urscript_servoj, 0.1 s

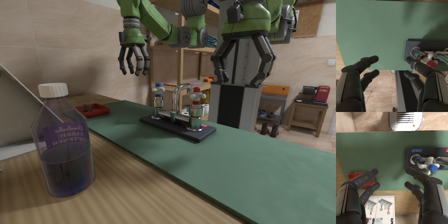R joints 0 -16 90 42 112 157 23, 498 -194 190, 0 0 -100, 0 100 0, 60, tips 18 -38 146, 18 38 147, -18 38 147, -18 -38 146. L joints 1 -13 92 35 114 154 -157, 504 204 189, -3 0 -100, -1 -100 0, 60, tips 18 38 147, 18 -38 146, -18 -38 146, -18 38 147. Torso joints 826. Base. Camera 911 328 228, -73 -62 -30, -65 76 0
servoj([-0.0080, -0.2771, 1.5780, 0.7272, 1.9539, 2.7444, 0.3938]) # right
rq_move(134) # right
set_thumb([0.018, -0.038, 0.146]) # right
set_index([0.018, 0.038, 0.147]) # right
set_middle([-0.018, 0.038, 0.147]) # right
set_ring([-0.018, -0.038, 0.146]) # right
servoj([0.0154, -0.2264, 1.6013, 0.6107, 1.9947, 2.6959, -2.7413]) # left
rq_move(134) # left
set_thumb([0.018, 0.038, 0.147]) # left
set_index([0.018, -0.038, 0.146]) # left
set_middle([-0.018, -0.038, 0.146]) # left
set_ring([-0.018, 0.038, 0.147]) # left
set_torso([0.826])
set_base([0.000, 0.000, 0.0000])

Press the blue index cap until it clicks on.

halt
